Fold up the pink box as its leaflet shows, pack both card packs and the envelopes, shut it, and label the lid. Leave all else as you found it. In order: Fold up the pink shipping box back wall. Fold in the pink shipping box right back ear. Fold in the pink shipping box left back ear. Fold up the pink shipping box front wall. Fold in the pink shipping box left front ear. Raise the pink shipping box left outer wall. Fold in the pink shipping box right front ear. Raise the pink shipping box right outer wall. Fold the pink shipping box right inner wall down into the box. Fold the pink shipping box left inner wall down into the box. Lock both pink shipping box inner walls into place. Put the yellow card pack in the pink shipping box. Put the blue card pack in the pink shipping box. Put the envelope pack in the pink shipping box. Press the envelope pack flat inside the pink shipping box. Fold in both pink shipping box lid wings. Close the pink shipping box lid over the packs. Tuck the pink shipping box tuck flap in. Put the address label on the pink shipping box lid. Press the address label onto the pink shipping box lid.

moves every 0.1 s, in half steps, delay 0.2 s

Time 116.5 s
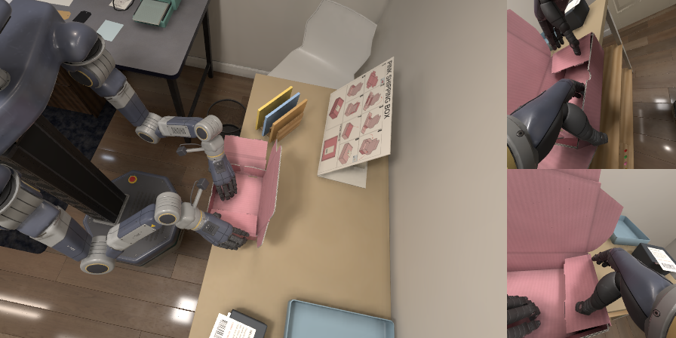C565 R499724304531592523581486443096t516494623i521606624m504607625r487607622l472604602e402725280 L487740345500600505463495593096t516507623i521394624m504393625r487393622l472396602e423728396

R508500518484468506500e518484480 Lt499500501
R508502518486468506500e520482478 Lm502505502
R508504518490468508500t499499500
R508506518494468512500 Lt499499500
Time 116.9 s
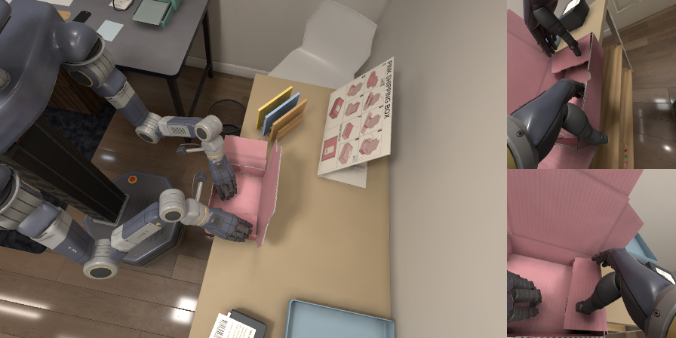C565 R501724308523596516593484466096t515494623i521606624m504607625r487607622l472604602e407722276 L487740345500600505463495593096t516508624i521394624m504393625r487393622l472396602e423728396

R508508516494470516500 Lt499500499
R504506514494472518500 Lm502506502
R498504512492474520500
R496500506488474520500t500499500
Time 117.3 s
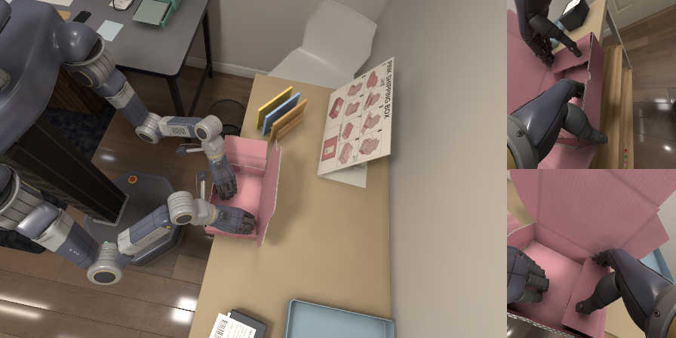C565 R502725311507599515599495489096t515494623i521606624m504607625r487607622l472604602e413717273 L487740345500600505463495593096t515507623i522394624m504393625r487393622l472396602e423728396

R496500502486472518500t500496500
R496498498486472516500t500495500
R498498496488472516500r500498501
R498498492490470514500m500498501
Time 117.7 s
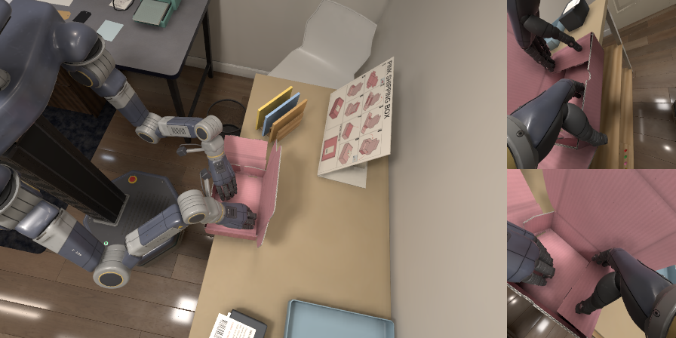C565 R500725311492600505599508509096t514489623i521606624m504608625r487608621l472604602e420710271 L487740345500600505463495593096t515508623i521394624m504393625r487393622l472396602e423728396

R496496490492468512500r500499500 Lm501506503
R494496488492468512500
R494498488492470512500 Lt500499500
R496500494496482508500r500501500 Lt501500500
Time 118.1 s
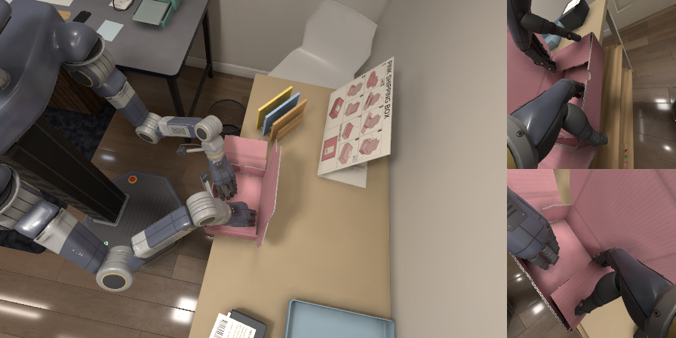C565 R499724309482598494593519531096t515488623i521606624m504608625r487606622l472604602e425705269 L487740345500600505463495593096t515508623i521394624m504393625r487393622l472396602e423728396

Rm500497501
R500502500
Rm500497500 Lt499500500
hold
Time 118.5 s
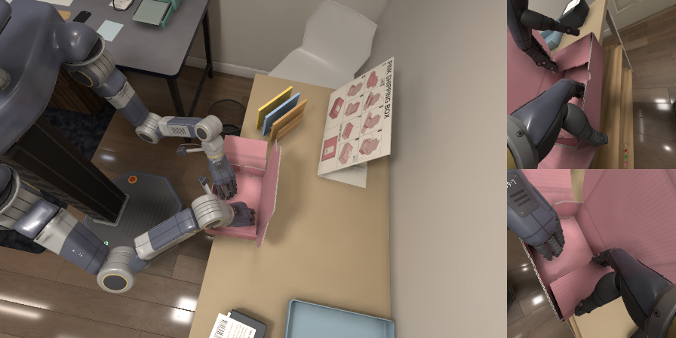C565 R499724308480598491590522539096t515488623i521606624m504607626r487607622l472604602e426703269 L487740345500600505463495593096t516508623i521394624m504393625r487393622l472396602e423728396

hold
hold
hold
hold
Rm500498501
Lm502506503
hold
hold
hold
hold
hold
hold
Rm500499500
hold
Lm501506502
hold
hold
hold
Rm499499500
hold
hold
hold
hold
hold
Rm500499501
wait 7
Lm502507502
hold
Rm499499500
hold
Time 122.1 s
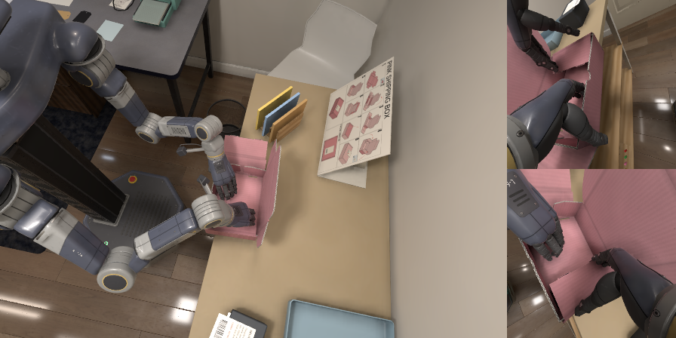C565 R499724308480598491590522538096t515488623i521606624m504606625r487607622l472604602e426703269 L487740345500600505463495593096t516508623i521394624m504393625r487393622l472396602e423728396

Rm499500500
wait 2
R498500498500498500500i500499500m500499499r500499500
R496502492498484502500t501504501i500495501m500495500r500495500l500497502 Lm502507503
R494502488498470504500i500493501r500495500
R494504488498464504500t500506501i500492501m500493501r500495500l500497502e504486486
R498504490500464502500t500506500i500494500m500494500r500495500l500496502 Le502498490
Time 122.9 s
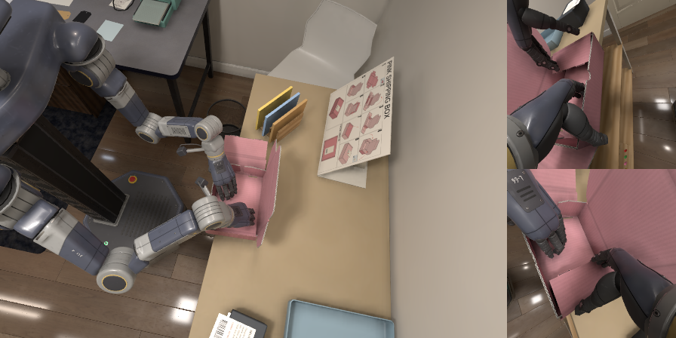C565 R498724307480597488584523549096t515491624i521601625m504604625r487603622l472602604e426702268 L487740345500600505463495593096t516508623i521394624m504393625r487393622l472396602e423728396

R500506492500464500500t500506500i500495500m500494500r500495500
R500506494500464500500t500505500i500496500m500494500r500495500l500497501
R500508494500464502500t500506500i500495500m500494501r500495500
R500508494500464502500t500506500i500495500m500494501r500495500
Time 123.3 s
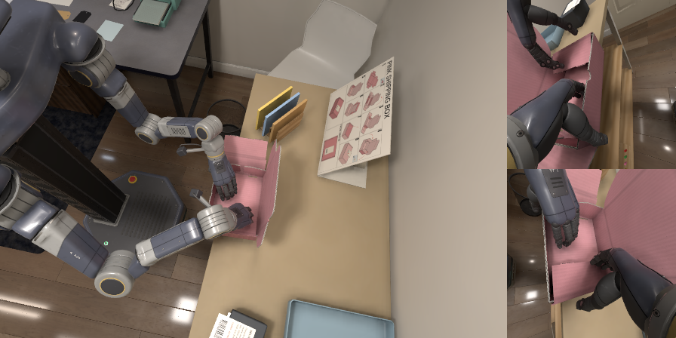C565 R498725305484597483567523570082t515499624i521593625m504599625r487597622l472598606e427700266 L487740345500600505463495593096t516508623i521394624m504394625r487393622l472396602e422728395

R500512494500464500500t500505500i500495500m501494501r500495500l501493503
R500516494502464498500t500505500i500495500m501495500r500495500l501485504
R500518492504464498500t500505500i500495500m501495500r500495500l500487503
R502520492508464498500t500505500i500495500m500495500r500495500 Lm501507503
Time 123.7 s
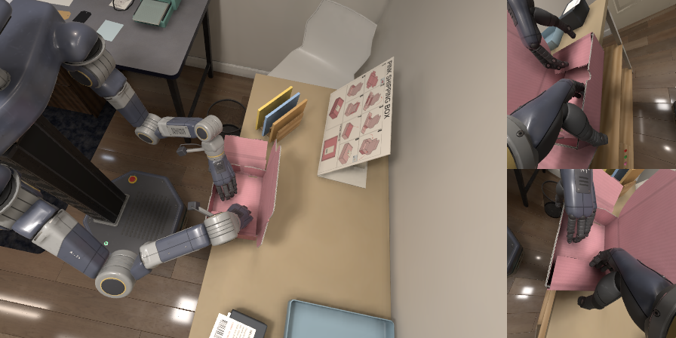C565 R499727303490597480546522586069t515505624i521586625m504593625r488590622l473589609e428699266 L487740345500600505463495593096t516508623i521394624m504393625r487393622l472396602e422728395

R502522492510464498500t500505500i500495500m500495500r500495500l500496500
R502524490512466498500t500504500i500495500m500495500r500495500l500496500
R500522490512474498500t500504500i500495500m500495500r500495500l500496500
R500520492512482498500t500504500i500499500m500495500r500495500l500496500
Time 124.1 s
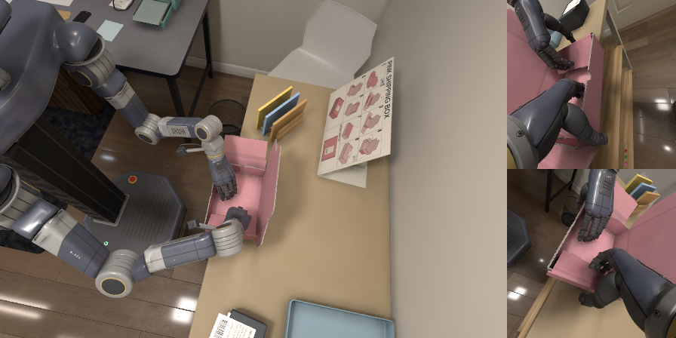C565 R499731302497599486521514597058t515511624i521582625m504587625r488584622l472580609e428698266 L487739345500600505463495593096t516508623i521394624m504394625r487393622l472396602e422728395

R500518492510488498500t500504500i500501500m500495500r500495500l500496500
R500516494508490500500t500504500m500495500r500495500l500496500
R500514494508494500500t500504500m500495500r500495500l500496500
R500514494508496500500t500504500m500501500r500498500l500496500
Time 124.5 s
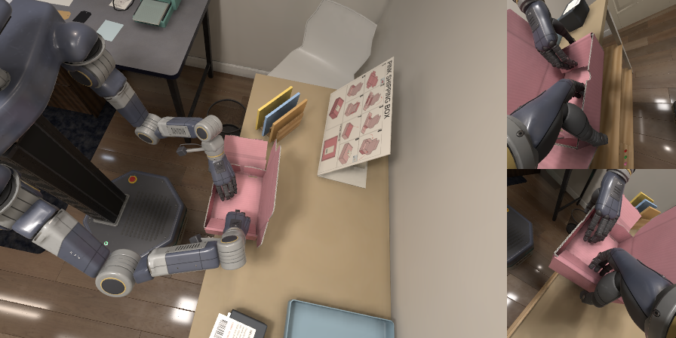C565 R500734301500600494510506599051t515516624i521582625m504581625r488577622l472575609e428699266 L487739345500600505463495593096t516508623i521394624m504394625r487393622l472396602e422728395

R500514494506498500500t500504500r500501500l500495500
R498512494504500500500t500504500l500495500 Lm502507502
Rt500504500l500495500
R498506496t500504500l500494500
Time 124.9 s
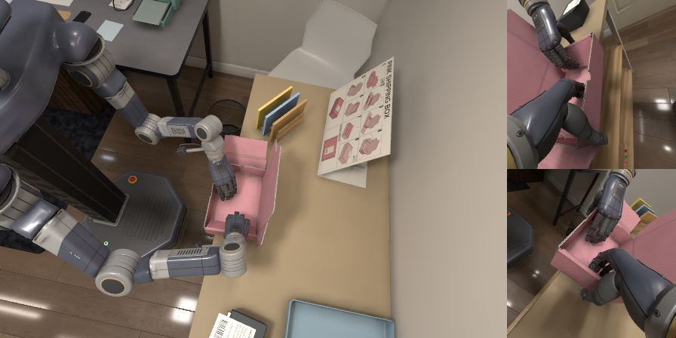C565 R500737300500600500508500600046t515521624i521582625m504582625r488577622l472569610e427700266 L487739345500600505463495593096t516508623i521394624m504394625r487393622l472396602e422728395

R498506496t500504500l500499500
R500506494t500503500
R500504494t500503500
Rt500503500
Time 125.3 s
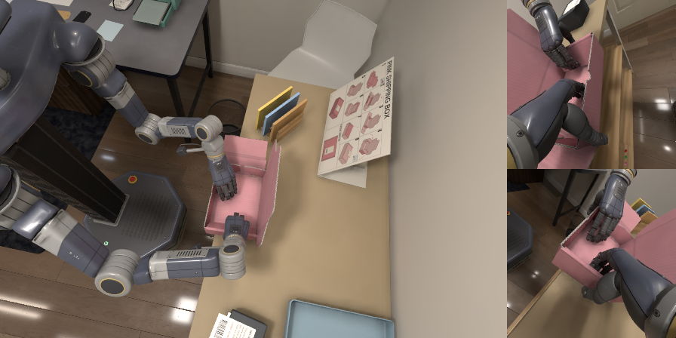C565 R499737299500600500508500600042t515525624i521582625m504582625r488577622l472568610e427700266 L487740345500600505463495593096t516508623i521394624m504393625r487393622l472396602e422728395

Rt499503500
R498502498t499503500
Rt500503500
R498500498t500503500
Rt500503500
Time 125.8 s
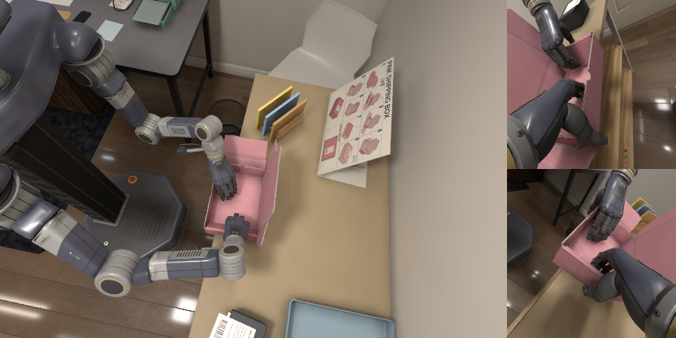C565 R499737299501600500508500600038t515529624i521582625m504582625r488577622l472568610e427700266 L487740345500600505463495593096t516508623i521394624m504394625r487393622l472396602e422728395

R498500498
R498498498t500503500
R498496498t500503500
Rt500503500
R500494500t500503500
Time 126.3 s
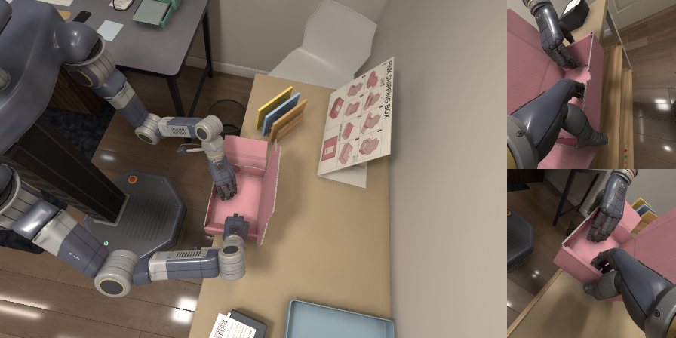C565 R499737299500600500508500600033t515534624i521582625m504582625r488578622l471569610e427700266 L487740345500600505463495593096t516508623i521394624m504394625r487393622l472396602e422728395

Rt500503500
Rt500505498i500496500m500498500r500499500l501510499
Rt502521491i500487499m500494499r500497499
Rt504534481i500478496m501489498r500494499
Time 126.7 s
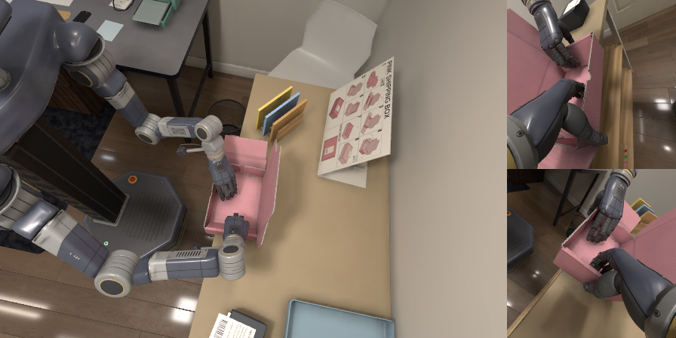C565 R499737299500600499508501600031t515536625i521582625m504582625r488578622l472571610e427700266 L487740345500600505463495593096t516508623i521394624m504394625r487393622l472396602e422728395

Rt505536479i499477495m501490498r500494499
R500496506t505534480i499480495m500492498r500495500l501496500 Lm501506503
hold
Rr500495499
